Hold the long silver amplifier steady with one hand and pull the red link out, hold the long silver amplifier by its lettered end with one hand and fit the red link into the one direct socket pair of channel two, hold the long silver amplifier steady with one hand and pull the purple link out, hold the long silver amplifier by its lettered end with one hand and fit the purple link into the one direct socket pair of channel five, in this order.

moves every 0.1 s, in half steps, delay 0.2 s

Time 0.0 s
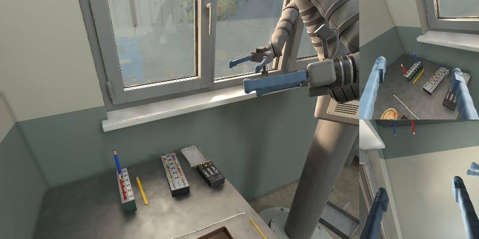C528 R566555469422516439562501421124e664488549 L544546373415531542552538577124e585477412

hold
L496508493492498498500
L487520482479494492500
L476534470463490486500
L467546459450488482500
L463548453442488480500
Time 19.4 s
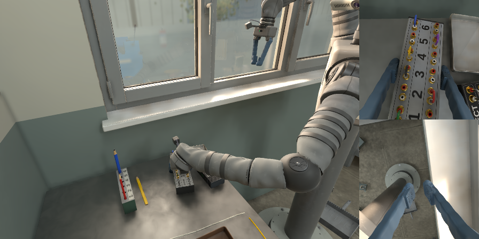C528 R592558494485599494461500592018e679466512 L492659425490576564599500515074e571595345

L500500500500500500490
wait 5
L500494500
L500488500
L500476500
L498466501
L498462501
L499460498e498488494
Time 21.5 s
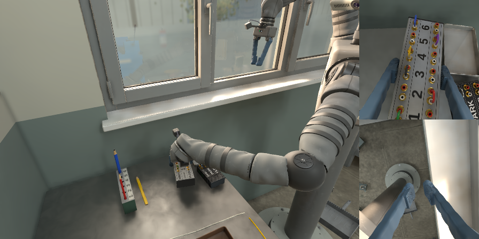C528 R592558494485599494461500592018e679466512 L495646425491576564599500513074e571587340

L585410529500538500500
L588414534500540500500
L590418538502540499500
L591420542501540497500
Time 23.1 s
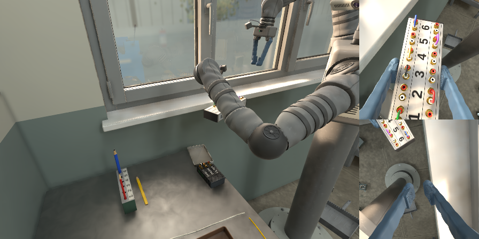C528 R592558494486599495461499592018e679466511 L555596462549577542565500424074e551576366

L560470602500536500500e462466626
L551478607500528500500
L542486611500518500500
L528500608
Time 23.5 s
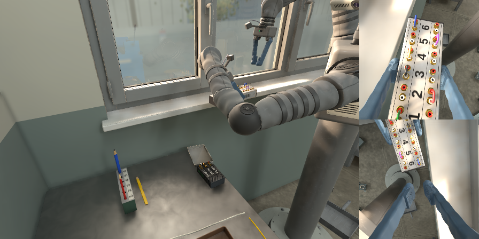C528 R592558494486599495461499592018e679466511 L567590480558577528544500410074e543570388

L518510602
L507520581503500501500e508520576
L500524559
L496518531
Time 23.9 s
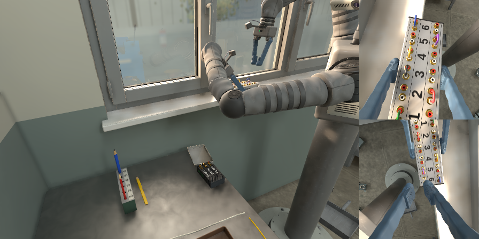C528 R592558494486599494461499592018e679466511 L572590499560577524538499408074e543570408

hold
hold
hold
L500504500
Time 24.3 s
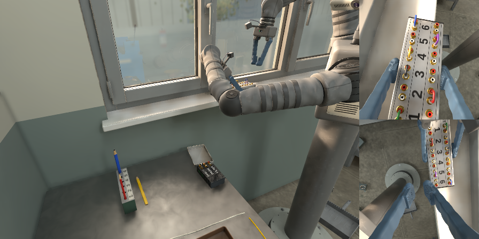C528 R592558494485599494461499592018e679466512 L572594505559576525538500408074e544573411

L500510500
L500514500
L500514500
L499512498
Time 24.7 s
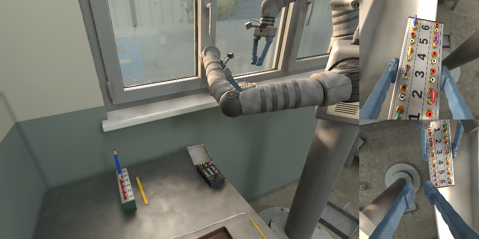C528 R592558494485599494461500592018e679466512 L572595505560576525539500408074e544574411

L499508498
L497508499
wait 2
L499502498
L500502500500500500530
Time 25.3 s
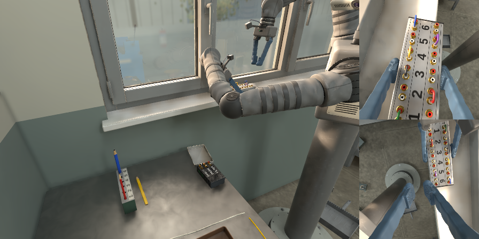C528 R592558494485599494461500592018e679466512 L572596505560576525539500408074e544574411

L500500500
hold
hold
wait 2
R497502499 L496500498
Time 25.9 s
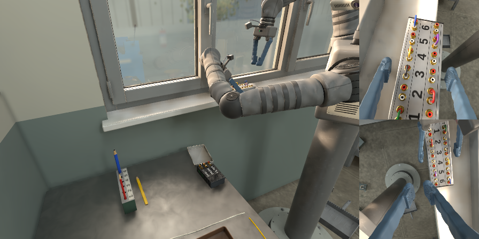C528 R592558494485599494461500592018e679466512 L572596505560576525539500408104e544574411

R479506501e477508512 L479498490
R457514503e455518526 L455496481
R432524505e428532539 L432496472
R418534505e414538533 L423494468501500497500
R412544506 L431496470
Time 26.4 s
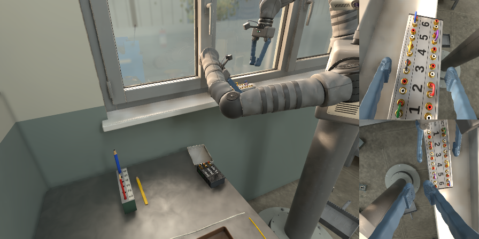C528 R587560494486599494461500592018e672469515 L567596503559576525539500408104e543573409

R414550507 L444496476501500497460
R425558505 L467498485500500500460
R438562504 L484498494500500500460
R459558502 L497500499500500500460
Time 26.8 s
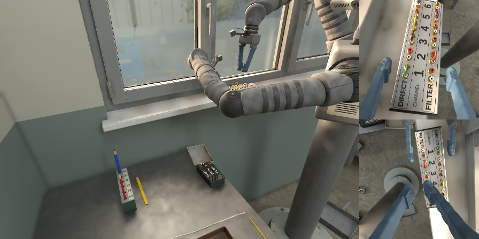C528 R571568495486599494461500592018e656477517 L556595498561575526539500408104e543571406

R478548502 L500500500500500500460
R491530501 L500500500500500500490
L500500500500500500490
L500500500500500500490
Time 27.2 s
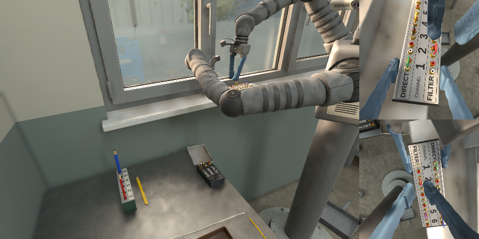C528 R564578496486599494461500592018e649482517 L555595497561575525539500408074e543570406

hold
hold
hold
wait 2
R500516500 L500504500
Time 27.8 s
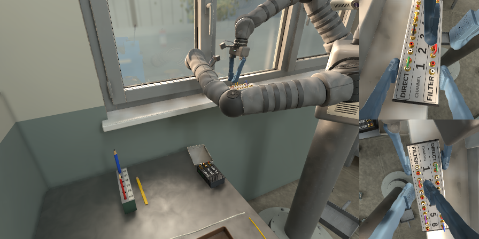C528 R564579496485599494461500592018e649482517 L555595497561575525539500408074e543570406

R501530502 L500508500
R501542502
R499540503 L500510500
R498536501
R500528500
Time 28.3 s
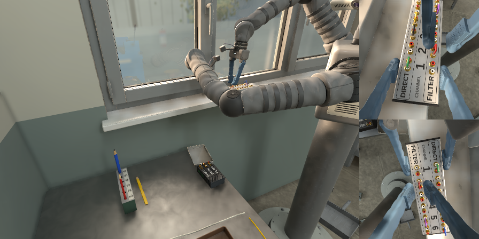C528 R564584496485599494461500592018e647483518 L555595497561575526539500408074e543570406

R500518500
R500512500
hold
hold
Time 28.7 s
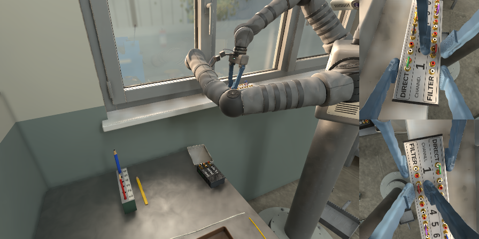C528 R564588496485599494461500592018e645485518 L555595497561575526539500408074e543570406

hold
R500500500500500500482
hold
hold
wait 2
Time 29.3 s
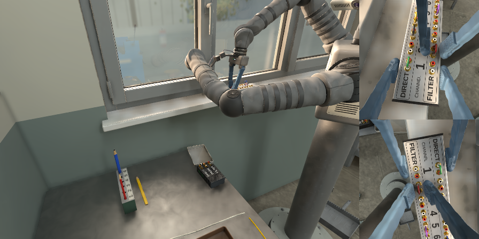C528 R565589496485599494461499592018e645485518 L555595497561575526539500408074e543570406

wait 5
R498498501
R498494501
R497494502
R497492502
R498490501
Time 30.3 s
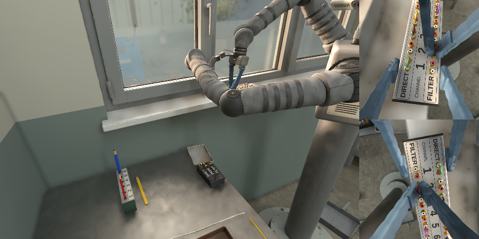C528 R565589496486599494461500592002e645485518 L555595497561575526539500408074e543570406

R499490498
R497488499
R498488501
R498484501
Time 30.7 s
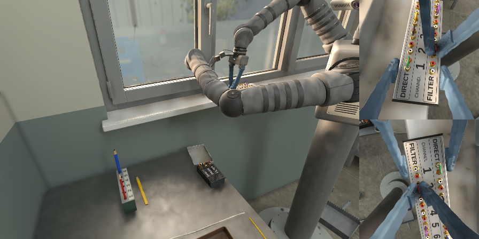C528 R564588496486599494461500592002e645485518 L554595498561575526539500408074e543570406

R500480500
R500480500
R502482499
R502488499499500498500
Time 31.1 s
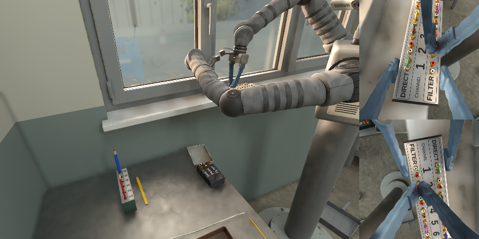C528 R564586496485599494461499592002e647483518 L554595498561575526539500408074e543570406

hold
hold
hold
R496500512
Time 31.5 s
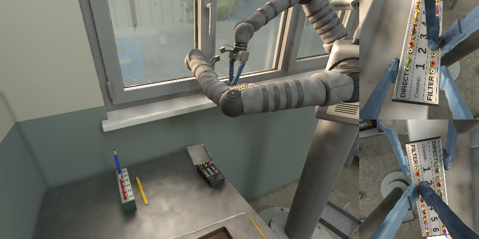C528 R564583496486599494461500592002e647483518 L554595498561575526539500408074e543570406

R491498523
R485498536
R480498543
R482500542
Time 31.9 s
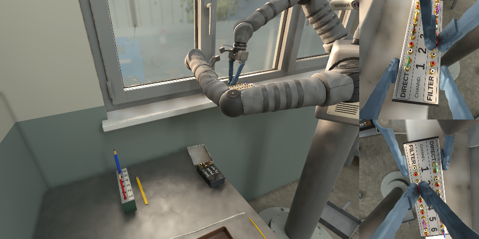C528 R564583498486599494461500592002e647484520 L554595498561575526539500408074e543570406

R485504536
R492506521
R496508509
R499510503
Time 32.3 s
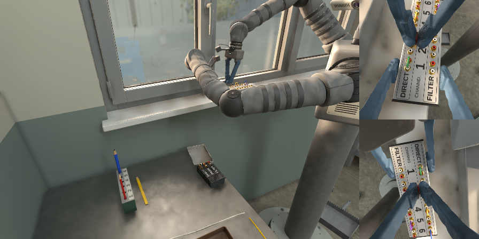C528 R561583505486599494461500592002e645486523 L554595498561575526539500408074e543570406

R500512500
R500514500
R500514500
R500514500
